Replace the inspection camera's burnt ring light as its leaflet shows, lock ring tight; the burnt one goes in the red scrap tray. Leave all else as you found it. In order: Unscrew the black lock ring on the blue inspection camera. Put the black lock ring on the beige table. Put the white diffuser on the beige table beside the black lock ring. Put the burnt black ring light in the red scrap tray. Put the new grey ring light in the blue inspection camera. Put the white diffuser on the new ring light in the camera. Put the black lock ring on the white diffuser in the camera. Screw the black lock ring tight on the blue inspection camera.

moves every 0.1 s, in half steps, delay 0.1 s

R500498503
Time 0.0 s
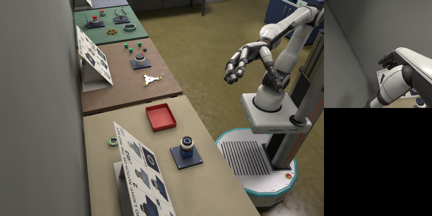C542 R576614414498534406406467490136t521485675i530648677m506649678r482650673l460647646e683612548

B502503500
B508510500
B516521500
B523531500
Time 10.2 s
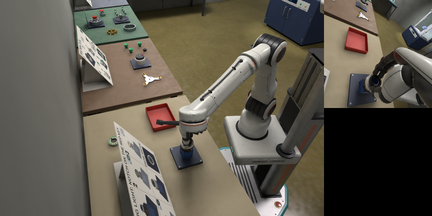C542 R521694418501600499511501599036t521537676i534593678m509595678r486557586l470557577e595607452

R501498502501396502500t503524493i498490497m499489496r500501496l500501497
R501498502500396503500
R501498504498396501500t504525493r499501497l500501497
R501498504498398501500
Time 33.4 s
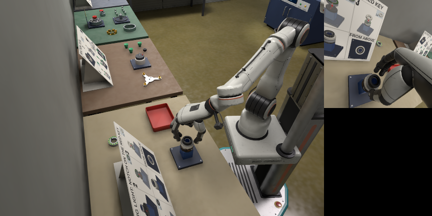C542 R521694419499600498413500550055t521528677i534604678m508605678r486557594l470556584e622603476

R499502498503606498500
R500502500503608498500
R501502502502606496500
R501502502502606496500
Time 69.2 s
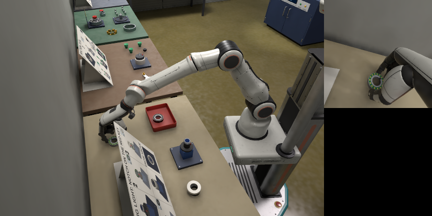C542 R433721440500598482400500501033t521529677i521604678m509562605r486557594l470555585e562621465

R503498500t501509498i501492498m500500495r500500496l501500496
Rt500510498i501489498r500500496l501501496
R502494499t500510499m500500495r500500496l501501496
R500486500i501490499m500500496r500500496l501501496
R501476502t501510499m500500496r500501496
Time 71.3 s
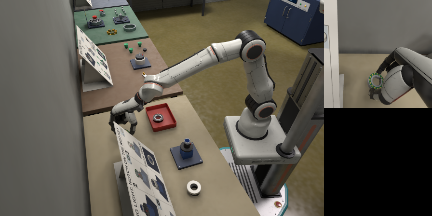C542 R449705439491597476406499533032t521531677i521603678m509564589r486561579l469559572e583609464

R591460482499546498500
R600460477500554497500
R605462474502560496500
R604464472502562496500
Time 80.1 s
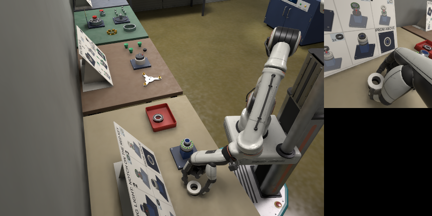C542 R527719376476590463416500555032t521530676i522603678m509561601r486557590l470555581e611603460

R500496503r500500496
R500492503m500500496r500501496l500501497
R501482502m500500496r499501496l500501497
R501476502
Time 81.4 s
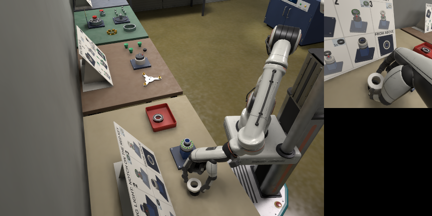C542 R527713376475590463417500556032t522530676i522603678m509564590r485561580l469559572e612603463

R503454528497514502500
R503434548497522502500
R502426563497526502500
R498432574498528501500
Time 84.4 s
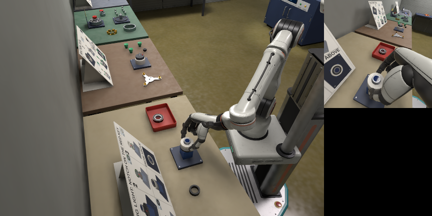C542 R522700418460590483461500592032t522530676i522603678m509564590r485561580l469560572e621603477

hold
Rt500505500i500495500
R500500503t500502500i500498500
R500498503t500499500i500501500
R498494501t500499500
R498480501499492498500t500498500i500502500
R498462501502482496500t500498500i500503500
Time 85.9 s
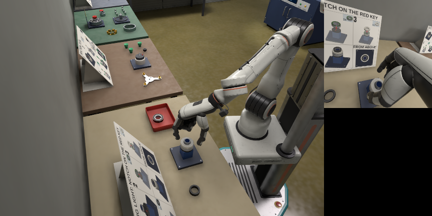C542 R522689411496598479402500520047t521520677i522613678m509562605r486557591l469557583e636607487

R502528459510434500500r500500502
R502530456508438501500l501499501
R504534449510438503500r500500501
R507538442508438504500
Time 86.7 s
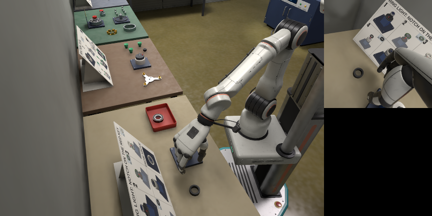C542 R524704389503600498423501436047t521520677i522613678m509562605r486557594l470555585e623603475

R513534428501454504500
R510522450497472502500
R508510474496486501500
hold
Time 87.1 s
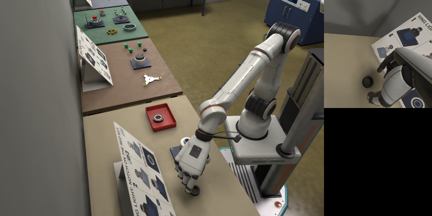C542 R526710375499600501446501416047t521520677i522613678m509562605r486557594l470555585e612603466

hold
hold
hold
hold
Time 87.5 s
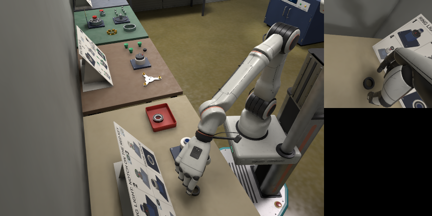C542 R526710375500600500446500416047t521520677i522613678m509562605r486557594l470555585e612603466

R501500502
R503500500
R503500500500498500500
hold
hold
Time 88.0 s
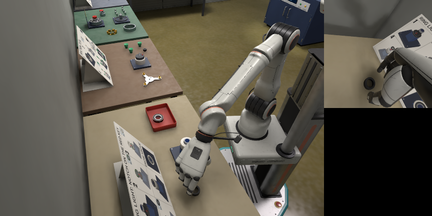C542 R527711375500600500447500415047t521520677i522613678m509562605r486557594l470555585e611603466

Ri500501500
Rt500497500i500504501m499499503
Rt500488501i503515502m498502524
Rt500476501i507522502m498529556
Rt501476500i510528499m500562564
Rt500477497i506516498m501575546
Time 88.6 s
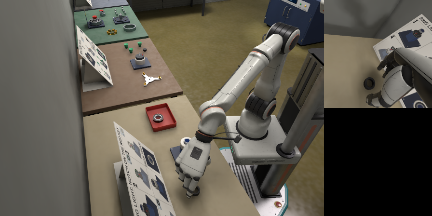C542 R527711375500600500447500415080t521502678i527633680m507574648r486557594l470555585e611603466

Ri505511497m502559517
Rm501531502
Rm501513499
hold
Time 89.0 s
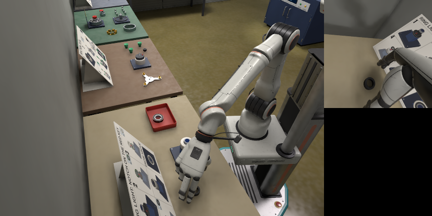C542 R527711375500600500447500415136t521485675i533643679m509647678r486557594l470555585e611603466

Ri501506498
hold
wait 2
R501502502500498500500t500509502i500499500m500497500
R503508500500496500500t500515502i500493500m500492500
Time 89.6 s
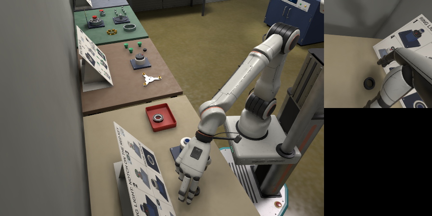C542 R527711375500600500447500415136t521485675i533645678m509649678r486557594l470555585e611603466

R503516500500494500500t500517501i500491499m500488500
R503522500500492500500t500512500m500488500
R502524499500492500500t500510500i501493499m500488500
R502524499498494501500t500512500i501489500m500488500
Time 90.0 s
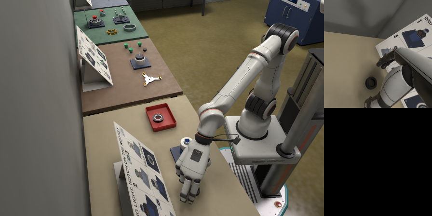C542 R527714375500600500451500413113t521502677i533635678m509637678r486557594l470555585e610603465

R501524502t500514500i500487500m500488500
R502522503499498498500t500512500i500487500m500488500
R501518502t500510500i500487500m500488500
R501512502t500509500i500487500m500488500
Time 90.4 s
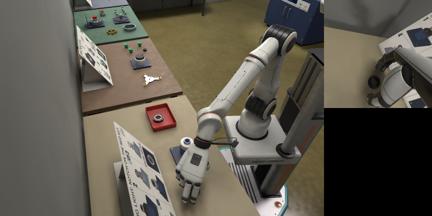C542 R527720374500600500454500411083t521517677i534621678m509622678r486557594l470555585e607604463

R501506502t500507500i500489500m500488500
Rt500499500i500499500m500499500
R502504503t501504500i500498500m500497500r500500497l500501497
Rt501507499i500497500m500497499r500500496l501500496
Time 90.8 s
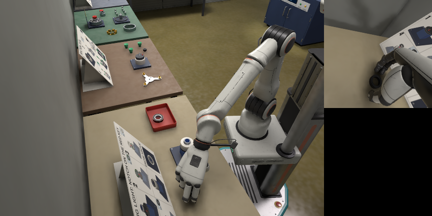C542 R527721374500600500454500411063t521525677i534609678m509610678r486557593l470555585e606604462

Rr500500496l501501496
Rt500506499i500496500m500496500r500500496l501501496
Rt500506499i499494499m500496500r500500496l501501496
R502502503t501514498i499490499m500492499r500501496l500501497
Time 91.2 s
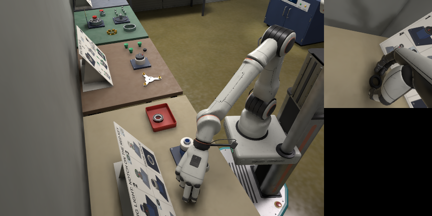C542 R527721374500600499454499411054t522532676i534607678m509606677r486557588l470557579e606604462

R502500503t501520496i499486498m500489498r500501496l500501497
Rt501519496i499488498m500490498r499501496l500501497
Rt501516496i499489498m500490498r499501496l500501497
R501498502t501516496m499490497l500501497
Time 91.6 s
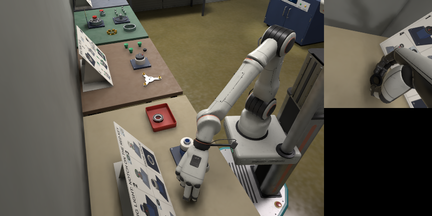C542 R527721374500600500454500411037t522541675i533598677m509600677r486558584l470558576e606604462

R501496502t501517496i499489499m499490498r500502498
Rt502519495i499490498m499490497r500502498l500501498
R500492503t502520495i499489498m500489498
R500482503m500489497r499502499
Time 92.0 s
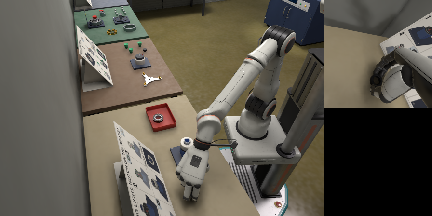C542 R527721374500600500454500411036t522541675i533597678m508599677r486559580l469559573e606604462

R500474503
R501478502
R501486502
R501492502
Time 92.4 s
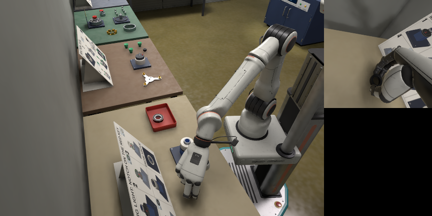C542 R527717374500600500454500411036t522540675i533596678m509598677r485561580l469559572e608603464

hold
hold
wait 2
R501488504500492503500
R500472510500484503500
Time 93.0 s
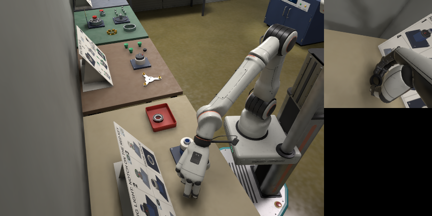C542 R527716374500600500454500411036t522540675i533596678m509598677r485561580l469559572e608603464

R497446530500470503500
R494428549502456503500
R492424566502448503500
R490428577501446502500
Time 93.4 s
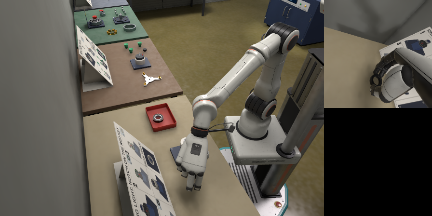C542 R526704382496600500479499402036t522540675i533596678m509598677r485561580l469559572e612603468

R489438586502446499500
R488446594502442496500
R488460597502442493500
R484470599504440492500
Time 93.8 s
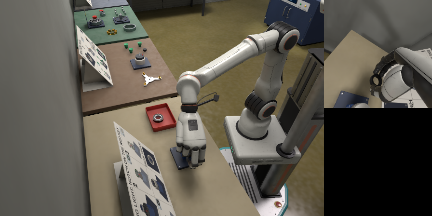C542 R524692397494600498516499401036t522540675i533596678m509598677r485561580l469559572e610603468

R484488589507440492500t503521494
R488502577508444491500
R493510548508462491500
R497510520507480492500
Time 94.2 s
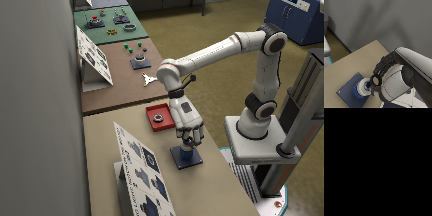C542 R521689418497600497560499420036t523540675i533596678m509598677r485561580l469559572e596605466

R501508504
hold
hold
hold
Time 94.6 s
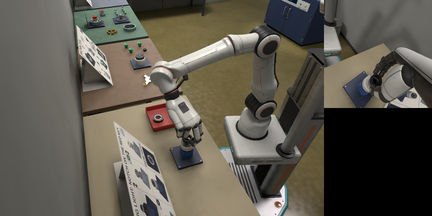C542 R521691419500600499564499423036t523540675i533596678m509598677r485561580l469559572e594606465

R501500502
R501502502
R502506503
R504510502
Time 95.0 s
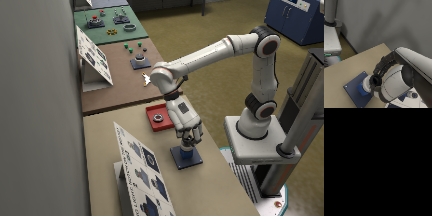C542 R521692419500600500564500423036t523540675i533596678m509598677r485561580l469559572e593606465

R503512500
R501512502
R502510503
R501504502500502500500
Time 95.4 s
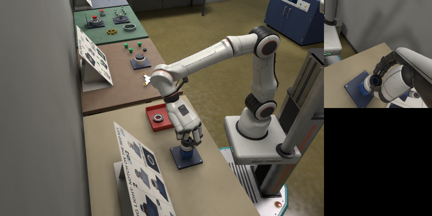C542 R521694419500600500564500423036t523540675i533596678m509598677r485561580l469559572e593606465

R501502502500520500500
R501502502500544500500
R502502503500570503500
R501502502500588503500
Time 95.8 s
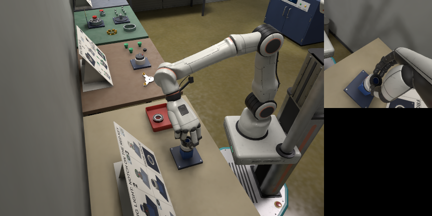C542 R521694419501600500545500411036t523540675i533596678m509598677r485561580l469559572e597605466

R501502502500594503500
R500502503500590503500
R500502503500580503500t500521494
R500502503501576504500
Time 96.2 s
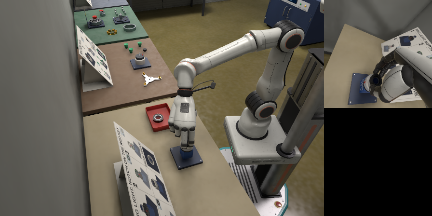C542 R522694419502600500473501404036t524540676i534596678m509598677r485561580l469559572e622603471

R498502504501568504500
R498502504501558504500
R498502504501552504500
R498502507502548503500
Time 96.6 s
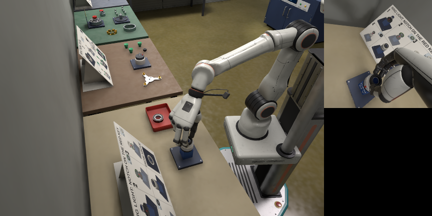C542 R522694419502600499436501423036t524540676i534596678m509598677r485561580l469559572e633604475

R496502505502546503500
R496502505502544503500
R498502507502542503500t498521494
R498502507503540500500
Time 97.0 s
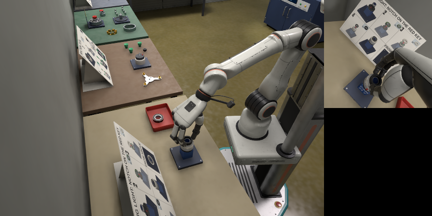C542 R522694418501600499412500453036t525540676i534597678m509597677r485561580l469559572e640607481

R498502507503540500500
R496502508503540500500
R496504508503544500500
R496504508503550500500
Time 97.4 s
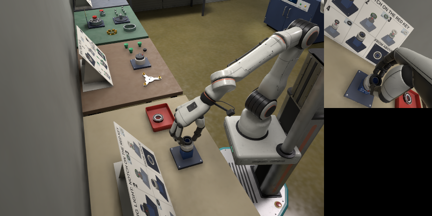C542 R522694418501600499402500479036t525540676i534596678m509597677r485561580l469559572e639607483

R496502508503558500500t496521494
R496502508504568499500
R496502508504574499500
R497502510504584499500
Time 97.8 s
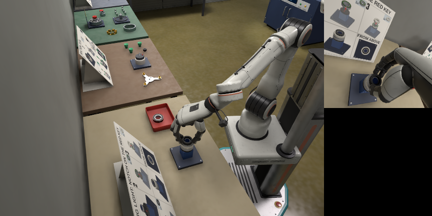C542 R522694418500600498403501525036t525539676i534596678m509597677r485561580l469559572e631605483

R497502510504596499500m500492498
R497502510503604498500
R498502511503606498500
R498502511505606496500
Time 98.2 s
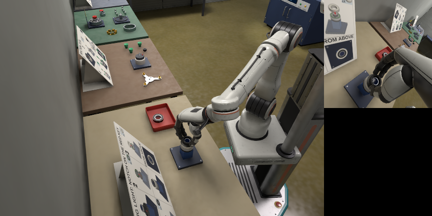C542 R521694418499600498444501583036t524538676i534594677m509595677r485561580l469559572e616603470

R500502510504606495500
R502502509502606496500i499494498m500495498
R504502509502606496500
R503502508502608496500
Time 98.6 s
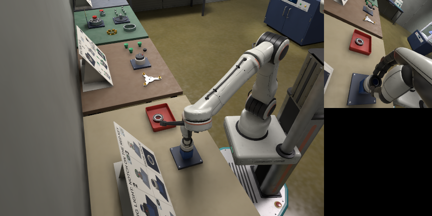C542 R521694418499600499531501595036t521537676i533593677m509595677r485561580l469559572e593608451

R503502508502604496500
R505502506500604497500t502525493i499495499
R505502506499604498500
R505502506499584498500t504526493m499492498
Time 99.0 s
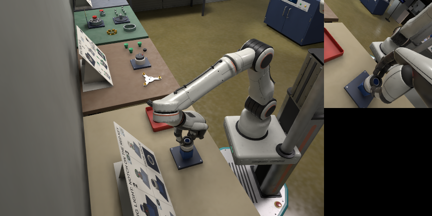C542 R521694419499600500585501553036t518538676i533593677m510597677r485561580l469559572e584611449

R505500504499560498500
R505500504499532498500t506525493
R505500504499512498500
hold
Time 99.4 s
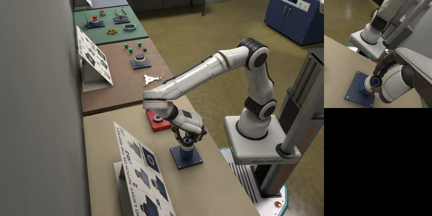C542 R521694419500600500599500517036t519539676i533594677m509597677r485561580l469559572e580612453

hold
R504500502499498498500t504520495m500493498
R506500501t501508498i500498499m500497499
R506500498500496500500t500499500i500501500m500501500
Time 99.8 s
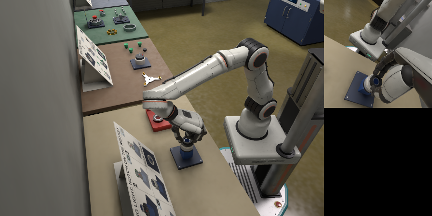C542 R521694419500600500599500517036t520538676i533594677m509597677r485561580l469559572e580612453

R505500496500492500500i500501500
R505500496500476500500t499499500i500502500m500502500
R504500499500454500500t498499500i500502500m500503500
R504500499499428498500t499495500i500506500m500506500r500499501l500499501
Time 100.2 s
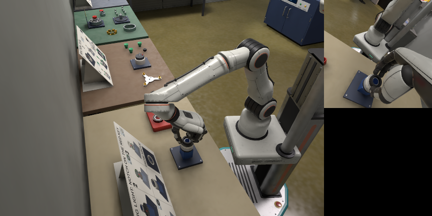C542 R521694418500600500595500530041t521535676i533596677m509598677r485561580l469559572e580612452

R503500500499406498500t499493500i500507500r501497504l501498505
R503498500500396500500t500493500r501496506l501498504
R504496502501392502500t501497500r500498508l501498508
R502496503501396502500l500499505
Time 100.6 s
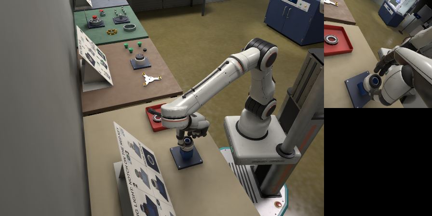C542 R521695418500600499552501585054t520528676i533603677m509604678r486557585l469557576e587610449

R501498502501396502500r500500504l500500504
R501498502501394502500r500500503l501500502
R503496500501394502500r500500503l501500502
R503496500501396502500r500500503l501500502
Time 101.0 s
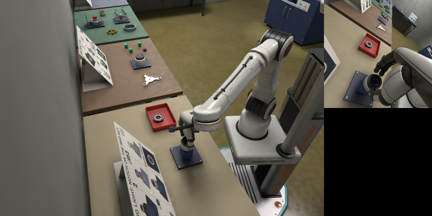C542 R521695418501600500476501597054t521528676i533603677m509604678r486557590l469556582e602605457

R503496500498396501500r500500503l500500502
R504496502498394501500l500499502
R502496503497398502500
R502498503497408502500l501499501
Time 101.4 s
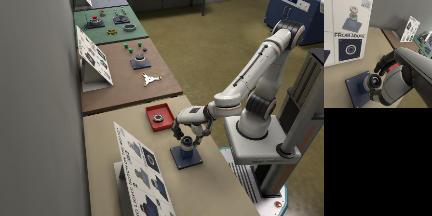C542 R521695418502600501409501542054t521528676i533603677m509604678r486557594l469556585e624603478

R502498503497422502500
R502496503497432502500
R501496502497442502500
R500496503497448502500
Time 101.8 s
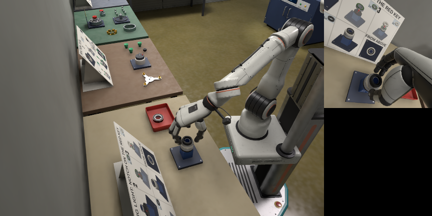C542 R522695418501600501400501495054t521528676i533603677m509604678r486557594l470555585e633606484

R500498503497452502500
R500498503497458502500
R500498503498460501500
R500498503497460500500
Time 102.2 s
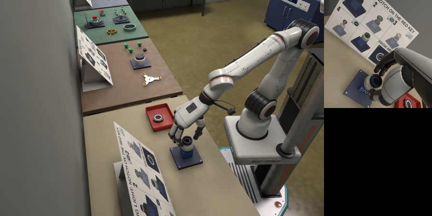C542 R522695418500600501410501457054t521528676i533603677m509604678r486557594l470555585e639607482

R498498504497460500500
R498498504497460500500
R500498503497458500500
R500498500497454500500
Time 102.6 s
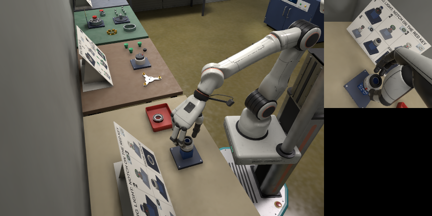C542 R522695418500600500425500434054t521528676i533603677m509604678r486557594l470555585e638606478

R500498500497450500500
R498498501499448498500
R500498503499440498500
R500500503499434498500
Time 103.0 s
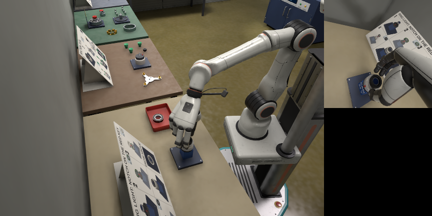C542 R522694418499600500456500410054t521528676i533603677m509604678r486557594l470555585e630604474

R498500501499426498500
R498500501499418498500
R498500501499412496500
R500500503501406494500
